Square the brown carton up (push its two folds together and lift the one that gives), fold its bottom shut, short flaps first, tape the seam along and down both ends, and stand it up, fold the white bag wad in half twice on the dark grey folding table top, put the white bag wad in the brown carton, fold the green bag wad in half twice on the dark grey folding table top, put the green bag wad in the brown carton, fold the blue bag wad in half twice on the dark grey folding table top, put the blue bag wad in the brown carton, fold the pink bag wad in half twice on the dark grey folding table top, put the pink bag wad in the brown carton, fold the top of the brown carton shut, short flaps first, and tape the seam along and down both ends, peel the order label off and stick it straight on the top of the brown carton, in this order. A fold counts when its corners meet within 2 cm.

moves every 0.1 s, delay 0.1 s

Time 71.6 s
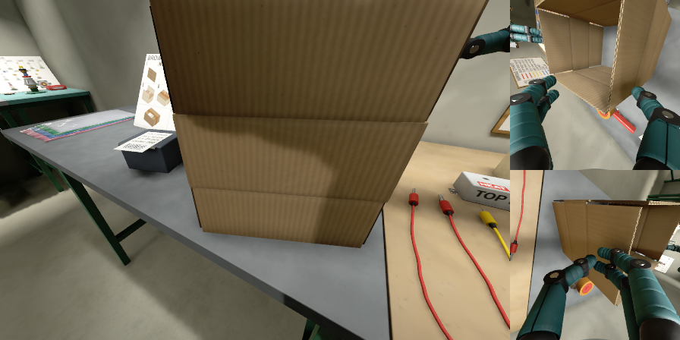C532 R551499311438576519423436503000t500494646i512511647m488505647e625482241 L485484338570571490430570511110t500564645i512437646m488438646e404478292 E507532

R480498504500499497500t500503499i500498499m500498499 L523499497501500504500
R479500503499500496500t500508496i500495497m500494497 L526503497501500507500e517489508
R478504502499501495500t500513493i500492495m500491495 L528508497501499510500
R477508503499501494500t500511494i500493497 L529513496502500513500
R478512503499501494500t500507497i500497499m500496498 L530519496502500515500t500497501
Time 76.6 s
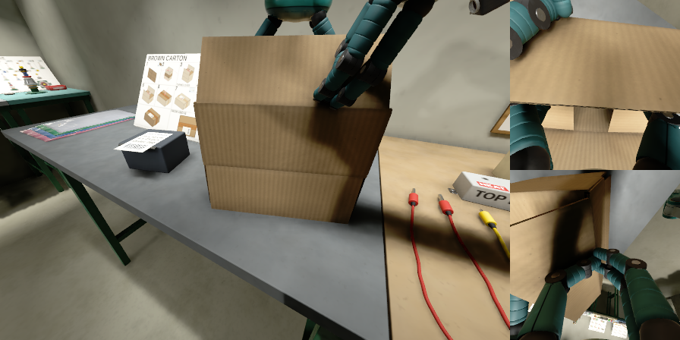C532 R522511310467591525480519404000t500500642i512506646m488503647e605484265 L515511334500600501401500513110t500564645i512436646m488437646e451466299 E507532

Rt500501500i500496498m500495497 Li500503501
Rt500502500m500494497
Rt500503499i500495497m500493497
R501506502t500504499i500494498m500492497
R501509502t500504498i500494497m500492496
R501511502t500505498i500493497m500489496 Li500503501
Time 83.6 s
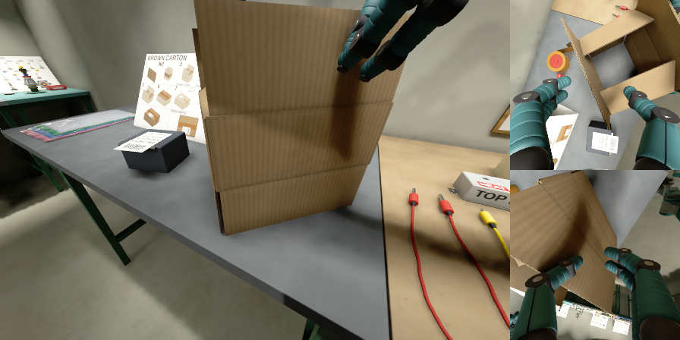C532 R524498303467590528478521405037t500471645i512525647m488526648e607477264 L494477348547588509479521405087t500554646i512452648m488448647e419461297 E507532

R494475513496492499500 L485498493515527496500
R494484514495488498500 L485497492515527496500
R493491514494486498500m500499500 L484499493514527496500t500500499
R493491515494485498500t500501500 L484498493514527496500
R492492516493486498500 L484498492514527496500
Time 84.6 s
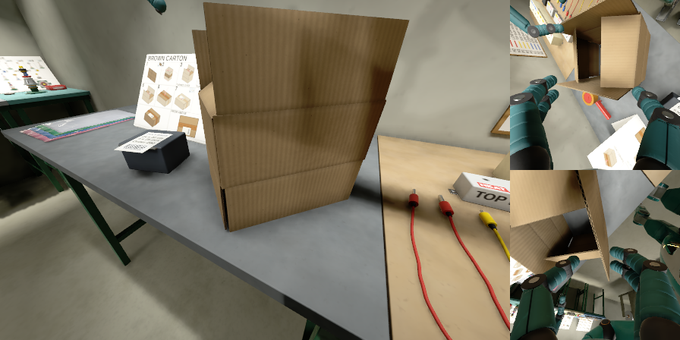C532 R518482315466594502512507401044t500468645i512529647m488530647e591464275 L477473340565576497425564487110t500564646i512438647m488437647e403470291 E507532

L492498496507515498500
L497501499502505500500
L500501500
L501501500500500500500
R501502500500499500500
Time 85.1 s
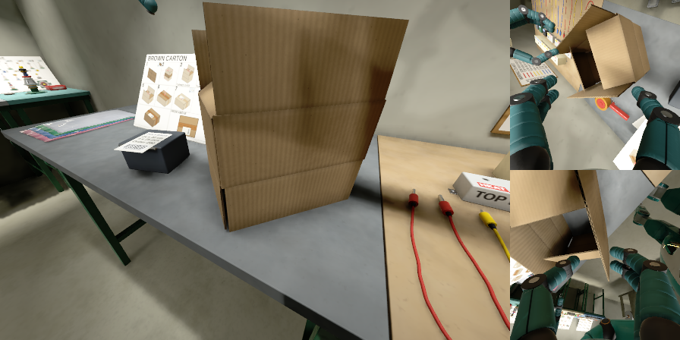C532 R518482315466594502512507401044t500468645i512529647m488530647e591464275 L473472338567574491427567513110t500564646i512438647m488437647e402471291 E507532

R504507501499494500500e504498498
R508512501497489500500e505496498
R509513502497487499500 L500500500
R508514502497488499500t500505500i500494499m500494499
R504514501498492500500t500512500i500489499m500488499
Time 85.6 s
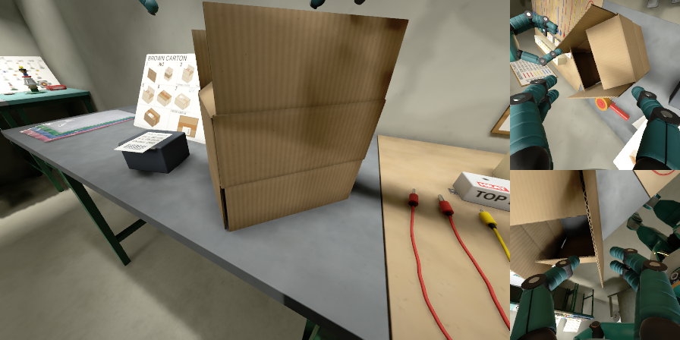C532 R521486315467594495525504403044t500468645i512529647m488530647e592463275 L473472338567574491427567512110t500564646i512438647m488437647e402472291 E507532

R502514500t500509500i500493500m500492500
R500513500t500507498i500494499m500494499
R500514500t500503500i500497500m500497500
R500514500t500507498i500495498m500494498
R500512500t500515494i500488496m500488496
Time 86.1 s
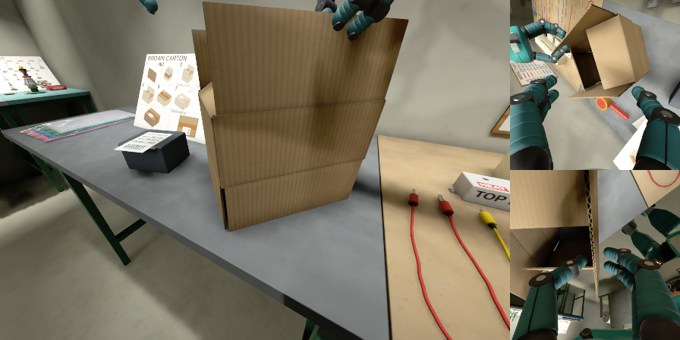C532 R522494315468594491532502405023t500480644i512520646m488520646e593468275 L473472338567574491427567513110t500564646i512438647m488437647e402471291 E507532

R500507500t500502500i500498500m500498500
Rt500506498i500494499m500494499
R500500500t500493504i500505503m500505503
Rt500499503i500499502m500499502
Rt500499503i500499502m500499502
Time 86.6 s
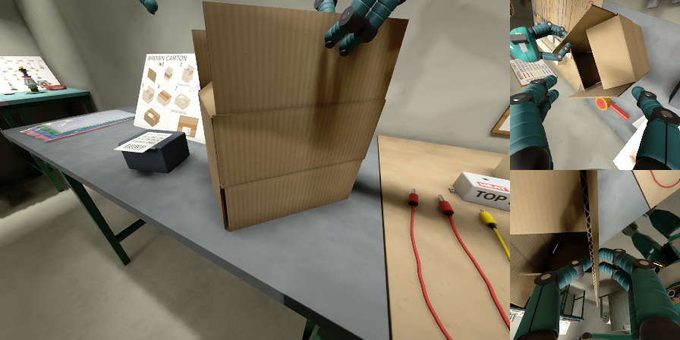C532 R522497315468594491532502405008t500488643i512513645m488513645e593470274 L473472338567574491427567513110t500564646i512438647m488437647e402471291 E507532

Rt500503501i500496500m500496500
Rt500505500i500495500m500494500
Rt500505500i500495500m500494500
Rt500505500i500495500m500495500
Rt500505500i500495500m500497500
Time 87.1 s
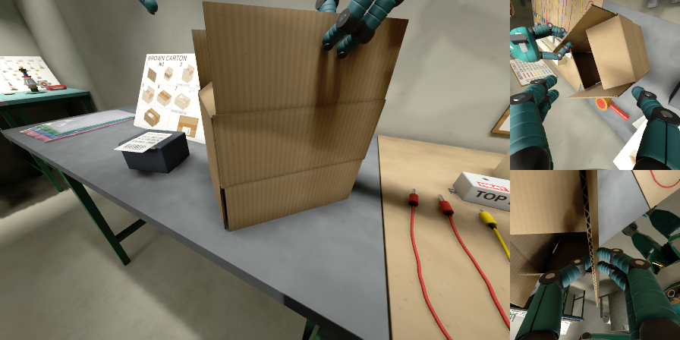C532 R522497315468594491532502405003t500490645i512510647m488509647e593470274 L473472338567574491427567512110t500564646i512438647m488437647e402471291 E507532

Rt500506497i500495498m500495497
Rt500515492i500488494m500487494
Rt500523485i500481489m500480489
Rt500524485i500481490
Rt500524485i500481490m500480490
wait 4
R499499498501501500500
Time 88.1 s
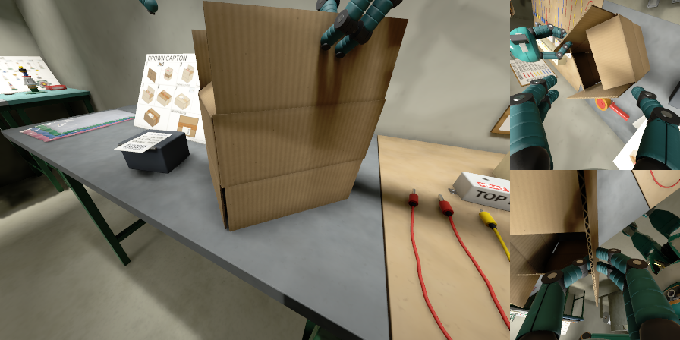C532 R522497315468594491532502405000t500493645i512507646m488507646e593470274 L473472338567574491427567513110t500564646i512438647m488437647e402471291 E507532

R498498497501503500500
R498498494500505500500
R496499491500506500500
R495500488500507500500
R494500486500509500500
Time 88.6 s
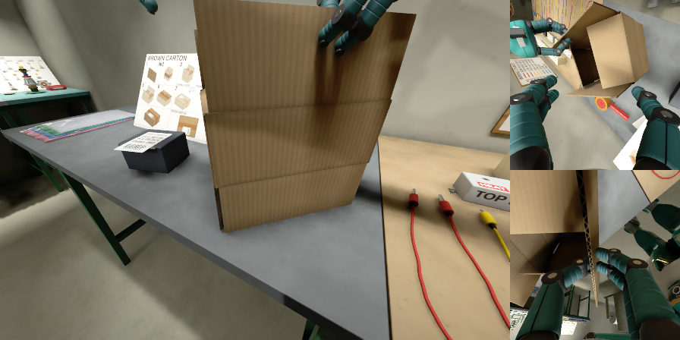C532 R520496312467594494525502403000t500492645i512507646m488507646e594470273 L473472338567574491427567512110t500564646i512438647m488437647e402471291 E507532

R492500484500511500500
R491500483500512500500
R491500483500513500500e505496497
R491500484500513500500
R492500485500511500500
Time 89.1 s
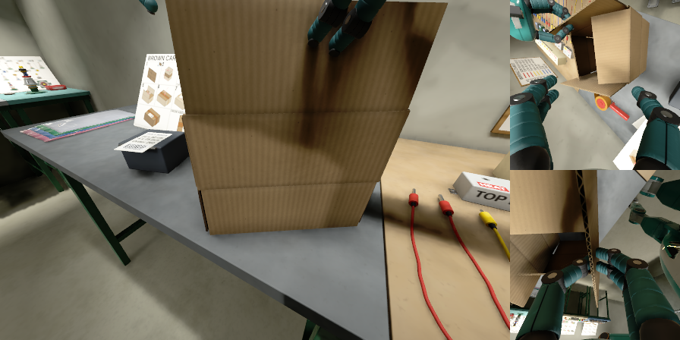C532 R516496303467594501503502400000t500493645i512507646m488507646e597470272 L473472338567574491427567512110t500564646i512438647m488437647e402472291 E507532

R492500487500510500500
R493500490500508500500
R495500492500506500500
R496500494500505500500
R498499497t500519490i500485493m500485493
